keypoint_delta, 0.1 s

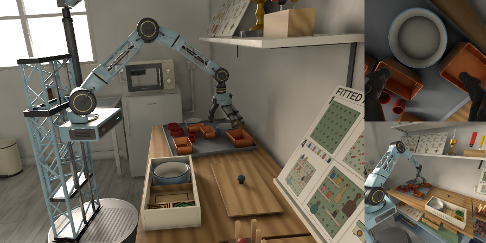R 204 505 1548, 1 100 -2, 68 -2 -73, 141, tips 0 -83 176, 30 125 157, 0 81 178, -30 125 157. Camera 604, -2 30 95, 100 6 0

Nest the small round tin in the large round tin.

R526501543499501504504500496t500499501i500500500m500499501r500500500
